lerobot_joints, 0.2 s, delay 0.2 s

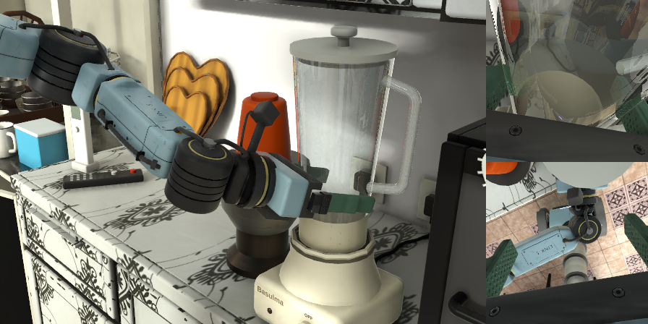R joints 115 15 -90 71 -69 104 -122, 480 -64 480, 0 0 -100, 0 -100 0, 110. L joints 69 -3 -102 75 -7 -72 -78, 579 -110 205, 96 -13 -26, -13 -99 -1, 96. Torso joints 409. Camera 98 -625 505, 50 79 -35, 85 -53 0
{"right_j1.pos": 115.3, "right_j2.pos": 14.9, "right_j3.pos": -89.7, "right_j4.pos": 70.5, "right_j5.pos": -68.7, "right_j6.pos": 104.2, "right_j7.pos": -121.7, "right_grip.pos": 100, "left_j1.pos": 68.9, "left_j2.pos": -2.9, "left_j3.pos": -102.3, "left_j4.pos": 74.9, "left_j5.pos": -7.1, "left_j6.pos": -72.0, "left_j7.pos": -78.5, "left_grip.pos": 87, "t1.pos": 409.2}

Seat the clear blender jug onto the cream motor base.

{"right_j1.pos": 115.2, "right_j2.pos": 14.8, "right_j3.pos": -89.8, "right_j4.pos": 69.8, "right_j5.pos": -68.8, "right_j6.pos": 104.3, "right_j7.pos": -122.2, "right_grip.pos": 100, "left_j1.pos": 67.7, "left_j2.pos": -3.1, "left_j3.pos": -102.8, "left_j4.pos": 73.4, "left_j5.pos": -6.8, "left_j6.pos": -70.5, "left_j7.pos": -77.7, "left_grip.pos": 78, "t1.pos": 408.5}
